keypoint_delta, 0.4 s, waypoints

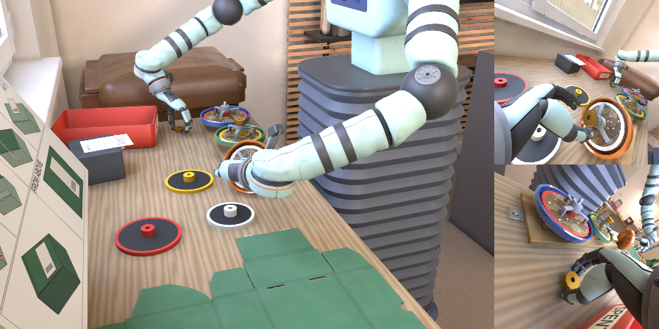R -207 517 1370, 0 100 0, 77 0 -64, 37, tips 13 15 105, 20 64 105, 5 64 105. L -17 442 934, 23 41 88, 97 -13 -19, 46, tips 12 -10 104, 20 -69 105, 6 -69 105. Base. Camera 529, -1 42 91, 100 2 0

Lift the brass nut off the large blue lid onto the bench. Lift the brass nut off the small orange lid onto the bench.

R500503500498500503505500497t500501501i500500501m501500500 L499501500499485507503512493t500500500i500500500m500500500 B500500500
